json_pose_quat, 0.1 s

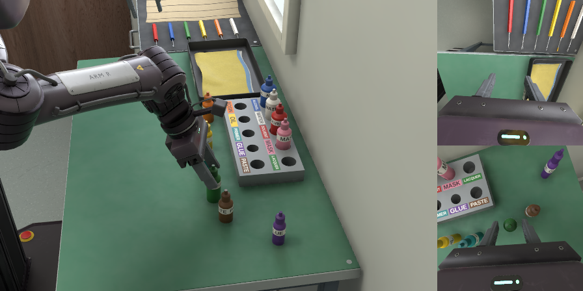R 477 -283 871, 42 -8 -91, -21 -98 0, 48. L 373 332 950, 21 -1 -98, 98 0 21, 60. Base. Camera 383 -1126 1610, 10 78 -62, 99 -13 -1
{"right": {"position": [0.477, -0.283, 0.871], "rotation": [0.021, 0.971, -0.101, 0.217], "gripper": 0.048}, "left": {"position": [0.373, 0.332, 0.950], "rotation": [0.075, 0.702, 0.705, 0.071], "gripper": 0.060}, "base": [0.000, 0.000, 0.000]}

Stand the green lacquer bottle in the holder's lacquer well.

{"right": {"position": [0.478, -0.283, 0.857]}}
